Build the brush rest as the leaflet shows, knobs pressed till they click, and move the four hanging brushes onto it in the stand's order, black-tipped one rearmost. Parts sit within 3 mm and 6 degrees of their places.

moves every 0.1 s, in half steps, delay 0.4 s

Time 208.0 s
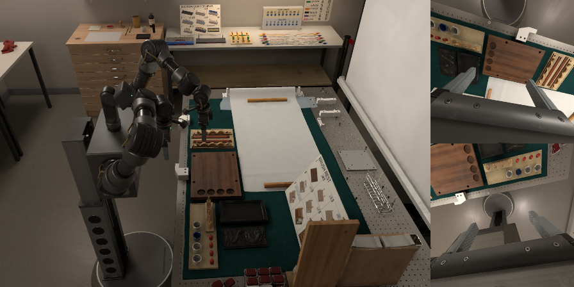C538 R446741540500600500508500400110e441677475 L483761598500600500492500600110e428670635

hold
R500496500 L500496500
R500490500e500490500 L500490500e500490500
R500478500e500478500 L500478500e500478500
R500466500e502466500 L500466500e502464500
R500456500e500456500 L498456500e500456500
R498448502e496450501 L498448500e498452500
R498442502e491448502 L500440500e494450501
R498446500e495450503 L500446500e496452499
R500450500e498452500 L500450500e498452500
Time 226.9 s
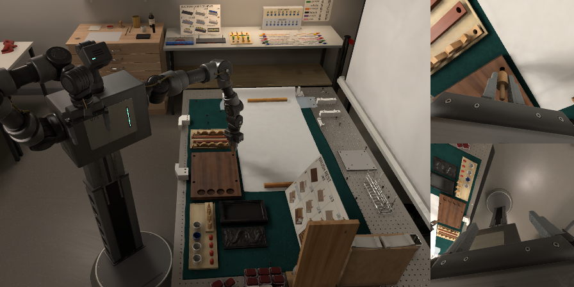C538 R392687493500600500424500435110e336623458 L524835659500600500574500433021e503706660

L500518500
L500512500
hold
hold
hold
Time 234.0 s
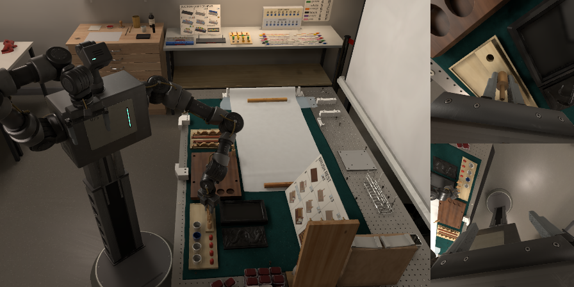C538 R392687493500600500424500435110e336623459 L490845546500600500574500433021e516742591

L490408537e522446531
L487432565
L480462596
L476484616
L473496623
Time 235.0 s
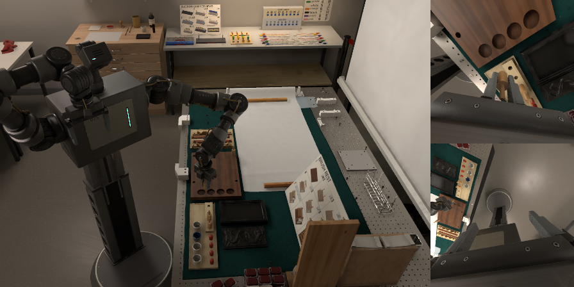C538 R392687493500600500424500435110e336623458 L485821569500600500574500433021e521727611

L472500625
L473500623
L473498621
L473498621
L475498621
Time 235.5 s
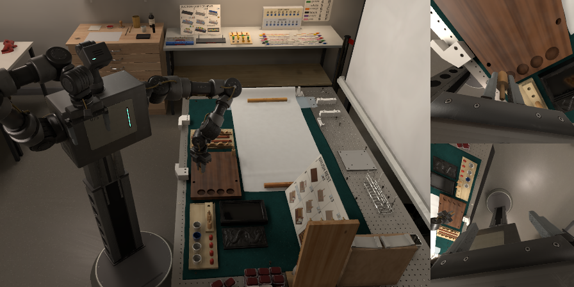C538 R392687493500600500424500435110e336623458 L478821599500600501574500433021e513721641

L475500623
L475504619498500500500
L477514614
L481538594
L485560571
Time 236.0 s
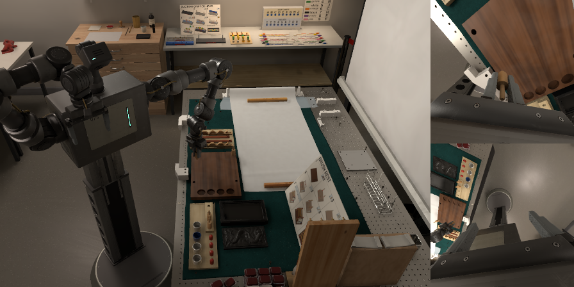C538 R392687493500600500424500435110e336623458 L471821629500600501574501433021e502703662

L492568539
L496560520
L497536505
L498514500
hold
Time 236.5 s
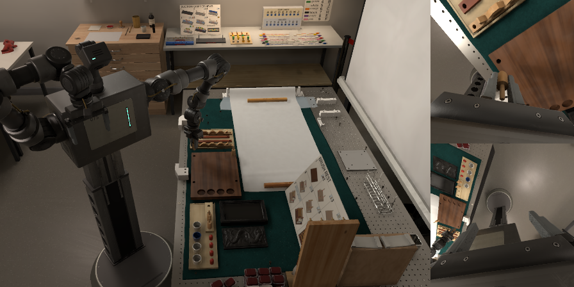C538 R391687493500600500424500435110e336623458 L466827654500600500574500433021e501705663

hold
hold
hold
hold
L498516500
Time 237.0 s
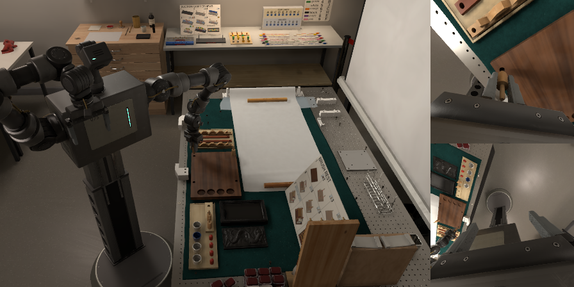C538 R392687493500600500424500435110e336623458 L465836656500600500574500433021e502714660

L496532497
L496536497e497534495
L500526500
L500520502
L500520500
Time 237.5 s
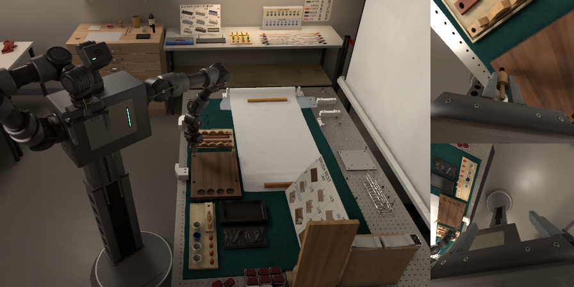C538 R392687493500600500424500435110e336623459 L465836656500600500574500433021e502714660

hold
hold
hold
L498500500500500500515
hold
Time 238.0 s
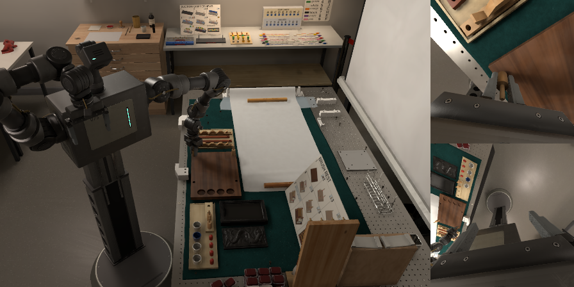C538 R392687493500600500424500435110e336623459 L465843656500600500574500433021e501721659

hold
hold
hold
hold
L500472498
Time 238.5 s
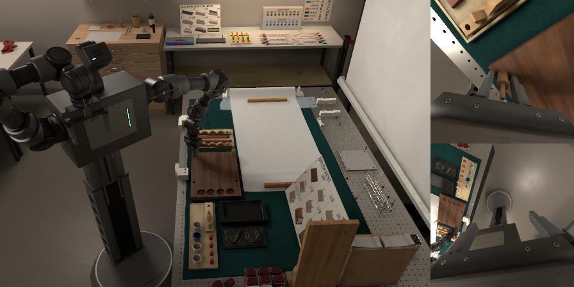C538 R392687493500600500424500435110e336623459 L465844656500600500574500433036e501722659

L500442498
L503418496
L502414488
L508428461
L512450431
L520476402
L523492386
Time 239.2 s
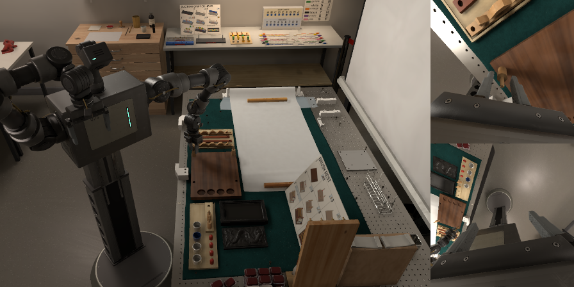C538 R392687493500600500424500435110e336623459 L465835656500600500574500433036e501713661

L525500379
L525502377
L527502379
L527502379
L525502379
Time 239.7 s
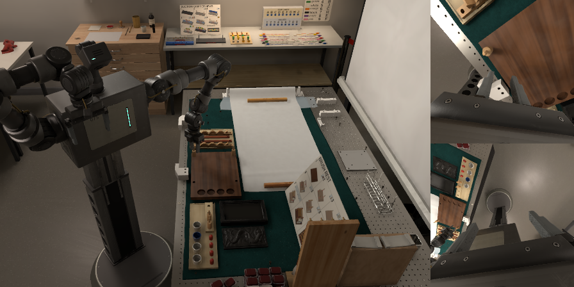C538 R391687493500600500424500435110e336623459 L469824639500600500574500433036e501703662

L527504379
L527504379e543576390
L527502379e542564378
L525502379
L525502379
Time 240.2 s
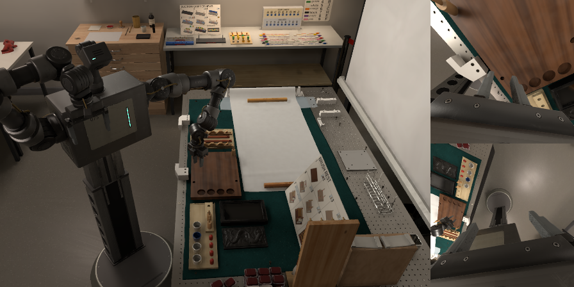C538 R391687493500600500424500435110e336623459 L475824609500600499574499433036e508717652

L523504378
L523502376
L525502379e515506377
L525502379e513492378
L527502379e511480380
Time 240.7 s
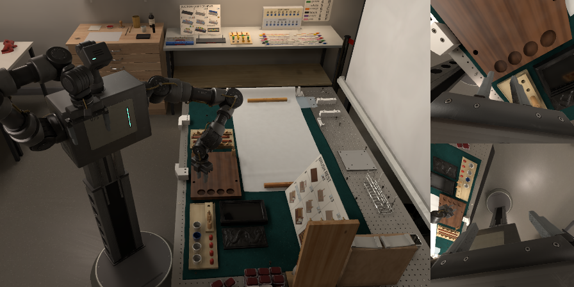C538 R392687493500600500424500435110e336623459 L481825579500600500574500433036e517732625

L524502384e502486392
L520500404e497492418
L514500431e493498443
L508500463
hold
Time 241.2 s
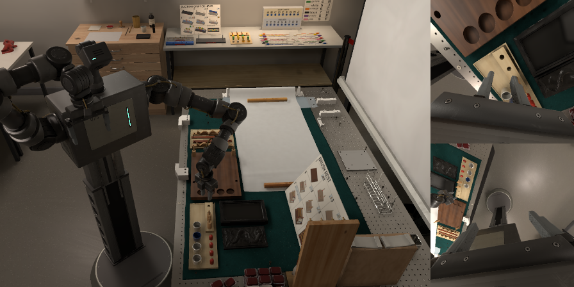C538 R392687493500600500424500435110e336623458 L487826550500600500574500433036e520734596

hold
hold
hold
hold
hold
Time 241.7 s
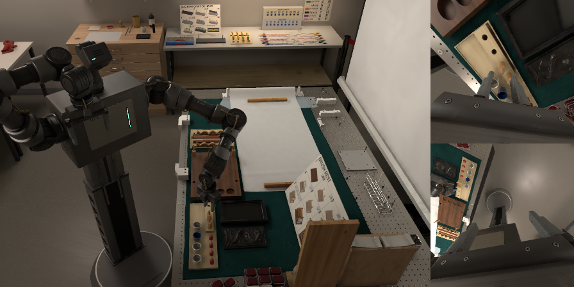C538 R392687493500600500424500435110e336623459 L491826535500600500574500433036e519733582

hold
hold
L500524500
L500550500
L498572500
L500574498
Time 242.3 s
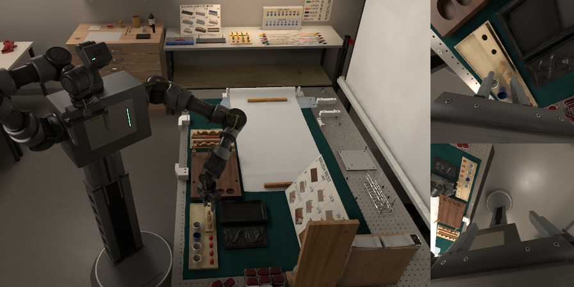C538 R392687493500600500424500435110e336623459 L491826535500600500574500433036e519733583

L500570500
L500558502
L500534502
hold
hold
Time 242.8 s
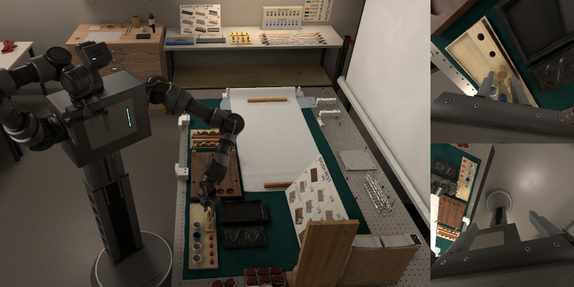C538 R392687493500600500424500435110e336623459 L490837534500600500574500433036e516740582

hold
hold
L500500500500500500464
hold
hold
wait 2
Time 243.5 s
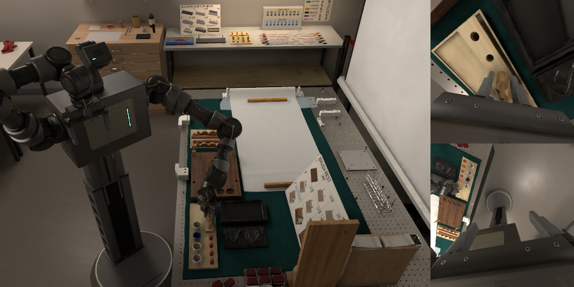C538 R392687493500600500424500435110e336623459 L491845535500600500574500433036e514744582

hold
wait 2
L500474500
L500446500
L500416500e524450503
L503404507
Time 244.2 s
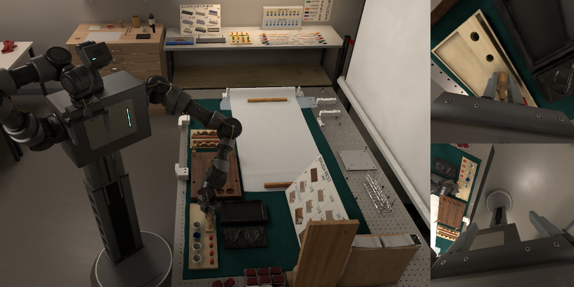C538 R392687493500600500424500435110e336623459 L491845535500600500574500433021e514744582

L512410523
L524430544
L537456569
L547476589
L551490600
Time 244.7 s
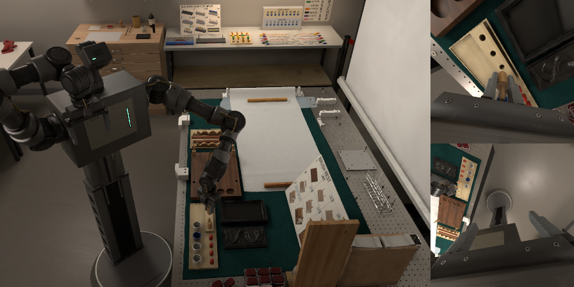C538 R392687493500600500424500435110e336623458 L491829535500600499574499433021e518736583

L554496605
L554500603
L554500603
L553500601e485464601
L553500601e482460598
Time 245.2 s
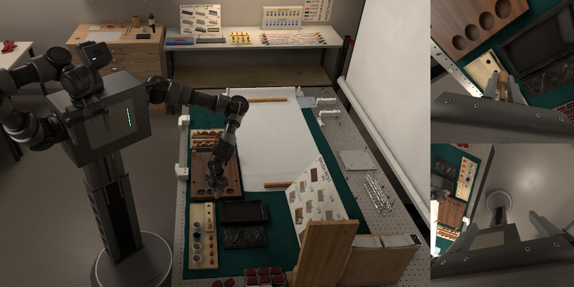C538 R392687493500600500424500435110e336623458 L501821554500600500574500433021e522727602

L555500601
L555500601
L551508600
L547518591
L538542575
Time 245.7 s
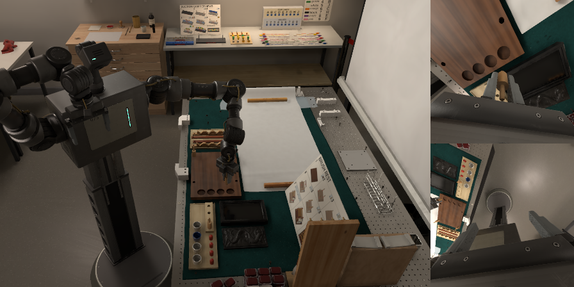C538 R392687493500600500424500435110e336623458 L514821579500600500574500433021e519719628

L530560553
L517566528
L508554512
L502532502
hold
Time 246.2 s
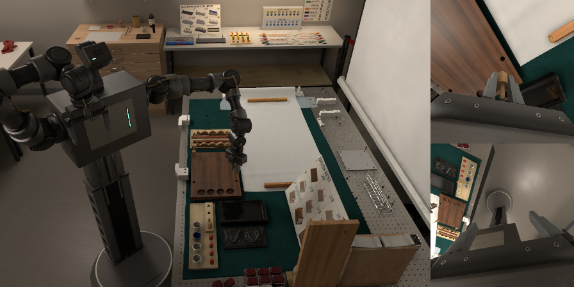C538 R391687493500600500424500435110e336623459 L525826600500600500574500433021e514714643

hold
hold
hold
hold
hold
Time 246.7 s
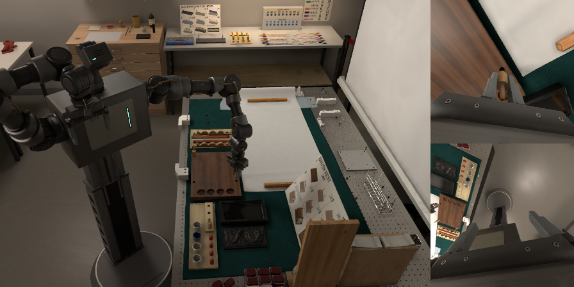C538 R392687493500600500424500435110e336623459 L527836603500600500574500433021e514719641

hold
L500516500
L500532500
L500536500
L502528500
L502520500
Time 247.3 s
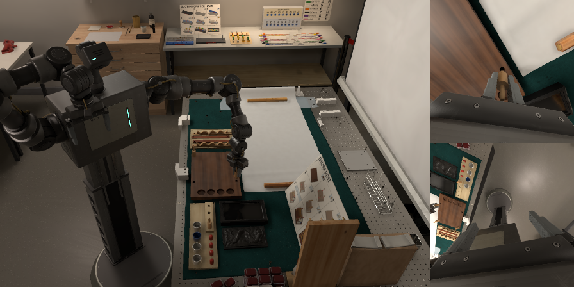C538 R392687493500600500424500435110e336623459 L527836603500600500574500433021e514719641

L500518500
hold
hold
L500500500
hold
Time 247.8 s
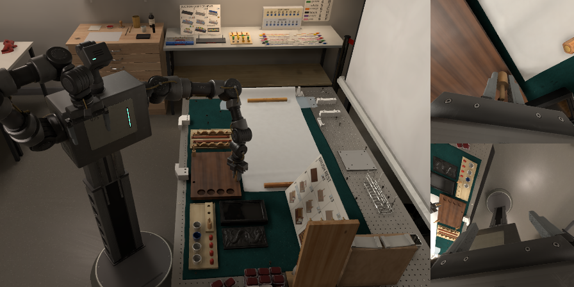C538 R392687493500600500424500435110e336623459 L527842603500600500574500433021e514723638

hold
L500500500500500500515
hold
hold
hold
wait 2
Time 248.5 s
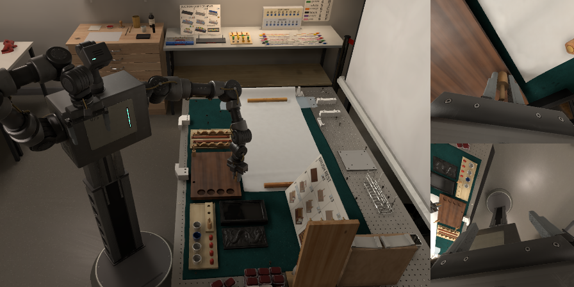C538 R392687493500600500424500435110e336623459 L527844603500600500574500433021e514724637

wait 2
L498472500
L498442500
L499418496
L496414489
L485428464
L472450437e512490480
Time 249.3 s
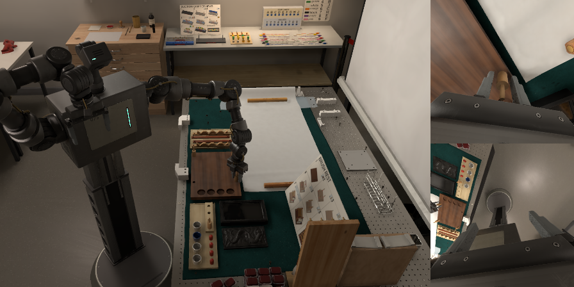C538 R392687493500600500424500435110e336623459 L527843603500600500574500433036e514723638

L459476410e522512451
L453492392e529524426
L450500386
L448502385
L448504387
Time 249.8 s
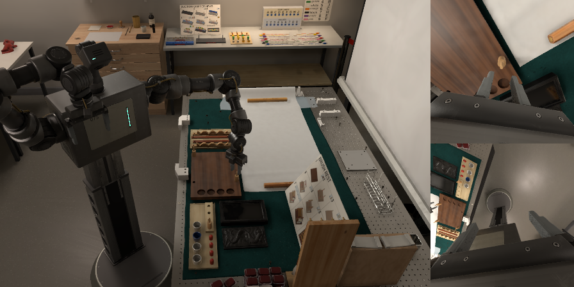C538 R391687493500600500424500435110e336623459 L524825597500600500574500433036e514715642

L446504387
L448502385
L448502385e506528383
L448502385e499524377
L450502388e492522380
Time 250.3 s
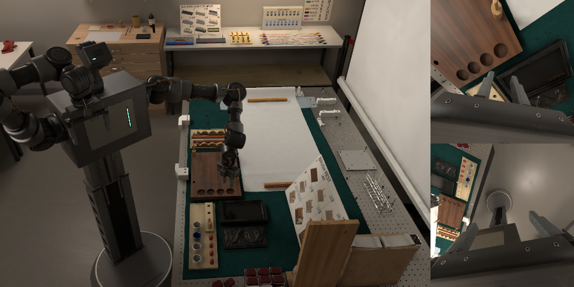C538 R392687493500600500424500435110e336623459 L512824570500600500574500433036e520723622

L449502389e484522380
L451504392e478520387
L459502410
L469502434
L483500466
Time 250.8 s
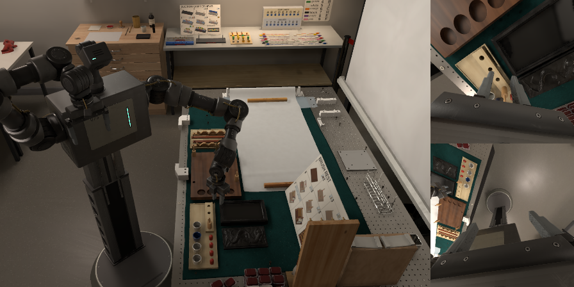C538 R392687493500600500424500435110e336623458 L500825543500600500574500433036e521730593

hold
hold
hold
hold
hold
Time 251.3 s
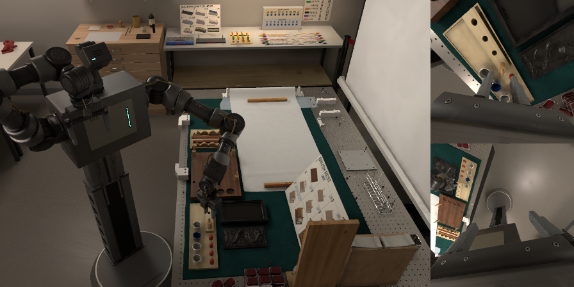C538 R391687493500600500424500435110e336623459 L491826523500600500574500433036e516733573

hold
L500526500
L502552502
L500572502
L500574500
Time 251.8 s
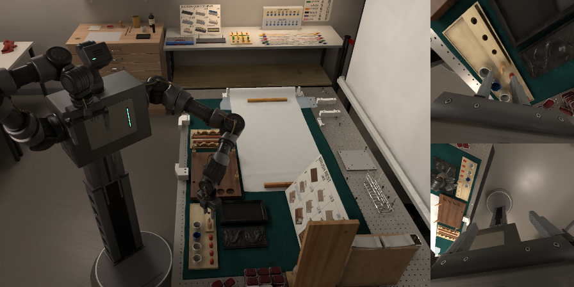C538 R392687493500600500424500435110e336623459 L491826523500600500574500433036e516733573

L500568500
L500556500
L500534500
hold
hold
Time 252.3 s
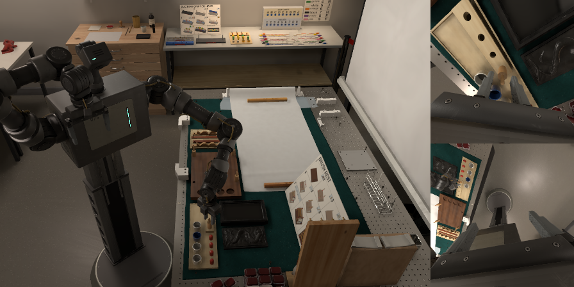C538 R392687493500600500424500435110e336623459 L491838523500600500574500433036e513740572

hold
hold
L500498500500500500464
hold
hold
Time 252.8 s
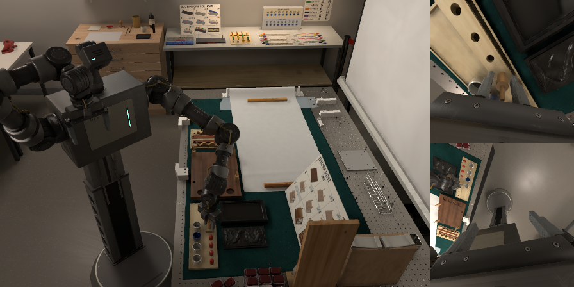C538 R392687493500600500424500435110e336623459 L491845524500600500574500433036e511745572

L500500500
hold
hold
hold
hold
L500478500
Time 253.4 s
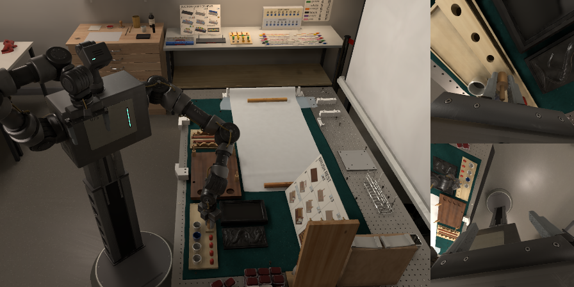C538 R392687493500600500424500435110e336623459 L491845524500600500574500433021e511744572

L499458504
L494448521e523468519
L484458546e522474533
L476472577e521484557
L469486600e519494575
L467496612
L466500616
L464502613
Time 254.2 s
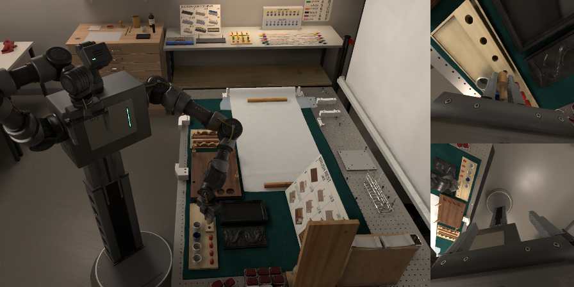C538 R392687493500600500424500435110e336623459 L490837527500600500574500433021e515740576

L464502615
L464502615
L464500613
L464502615
L466502614e487482602
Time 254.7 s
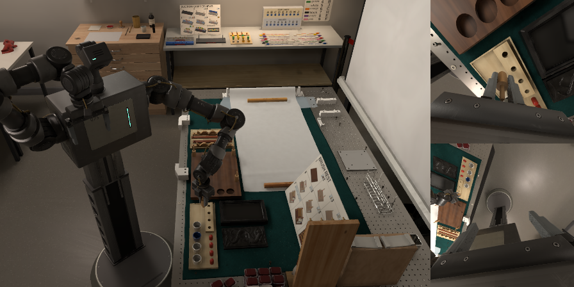C538 R392687493500600500424500435110e336623459 L482835553500600500574500433021e518739596

L466502614
L468500608
L471500590
L480498565
L491498535
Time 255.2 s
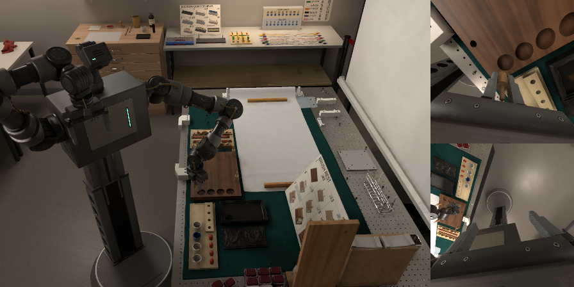C538 R392687493500600500424500435110e336623459 L474836581500600500574500433021e516738619

hold
hold
hold
hold
hold
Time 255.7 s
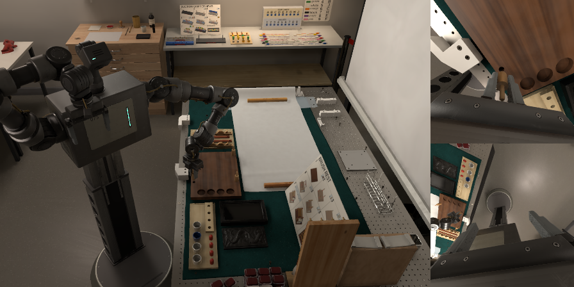C538 R391687493500600500424500435110e336623459 L468836600500600500574500433021e511733638

hold
L500498500
L500496502
hold
hold
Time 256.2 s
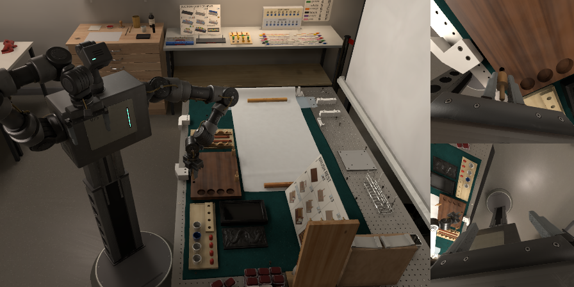C538 R392687493500600500424500435110e336623459 L468836600500600500574500433021e511733638

L500500500
hold
hold
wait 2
L500516500
L500530502
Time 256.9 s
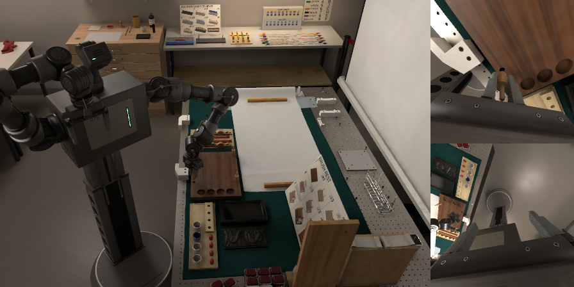C538 R392687493500600500424500435110e336623459 L468835600500600500574500433021e511732639

L500534502
L500526500
L500522500
L500520500
hold
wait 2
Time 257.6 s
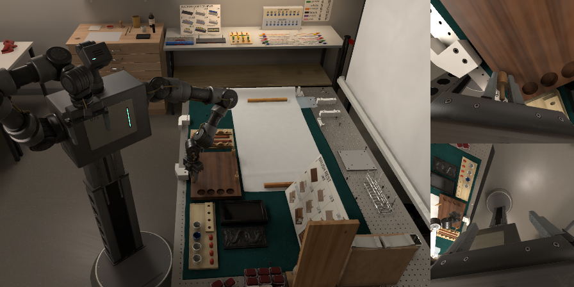C538 R392687493500600500424500435110e336623459 L468841600500600500574500433021e510735638

L500500502500500498515
hold
hold
hold
hold
hold
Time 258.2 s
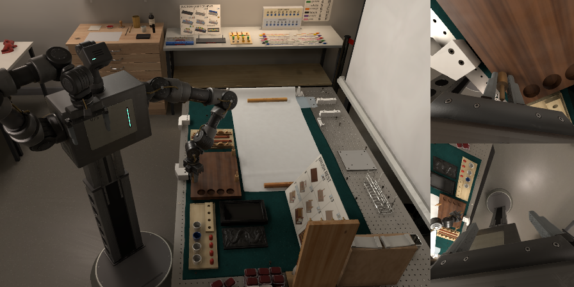C538 R392687493500600500424500435110e336623459 L468843600500600500574500433021e509737638

L500472498500500500518
L500442498
L501420494
L501416486
L503430458500500502500e527486446
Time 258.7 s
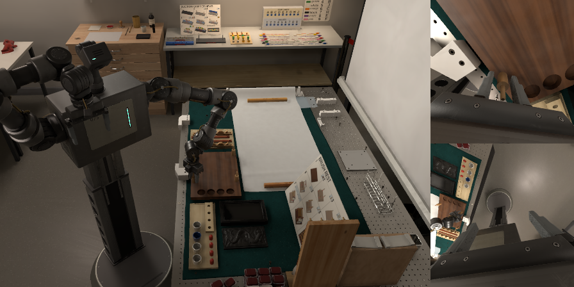C538 R392687493500600500424500435110e336623459 L468843601501600500574500433043e509737638

L507452426e537508397
L513476397
L514490380
L516496375502500498500
L512498374
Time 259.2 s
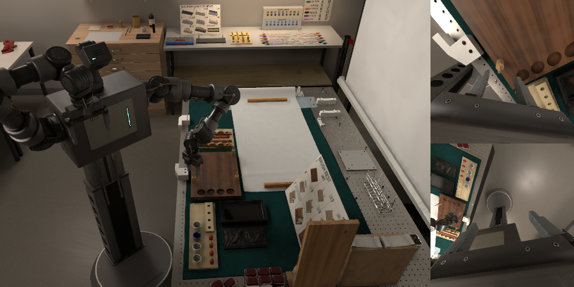C538 R391687493500600500424500435110e336623459 L468826595500600499574499433054e513730636

L511500376e509490359
L511500376e501480367
L514500374e494482382
L514500374
L513506378
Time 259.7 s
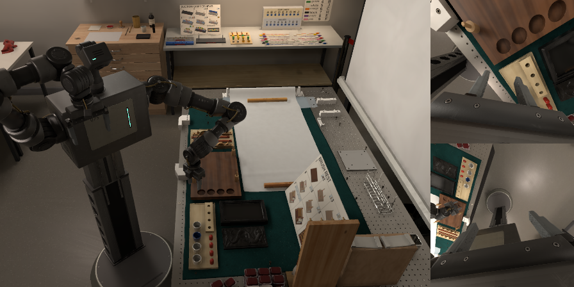C538 R392687493500600500424500435110e336623459 L472824567500600500574500433054e519735603

L511518386
L508544410
L505568434
L503574464
L503562484
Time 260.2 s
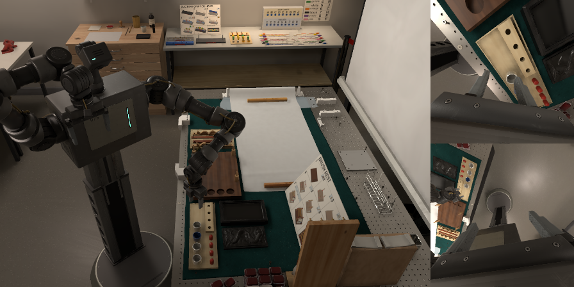C538 R392687493500600500424500435110e336623459 L475824537500600500574500433054e518732575

L502538498
L500516500
hold
hold
hold
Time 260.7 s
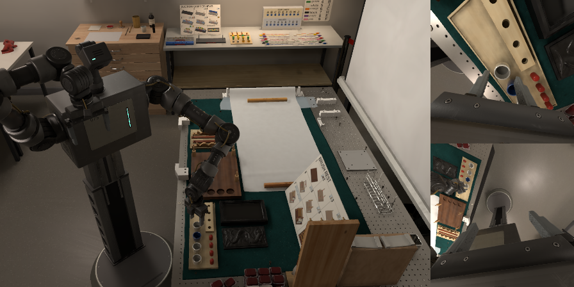C538 R392687493500600500424500435110e336623459 L476839525500600501574500433054e511740566

hold
hold
L500516500
L498532500
L498538500
L498532500
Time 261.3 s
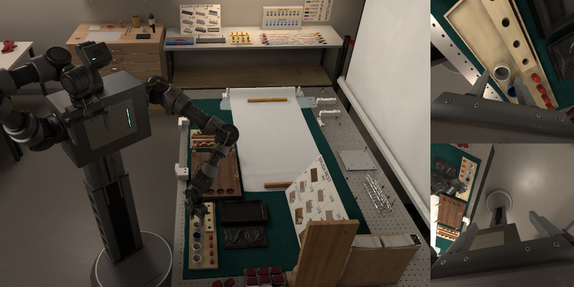C538 R392687493500600500424500435110e336623459 L476840525500600500574500433054e510741566

L500520500
hold
hold
hold
L500500502500500500460
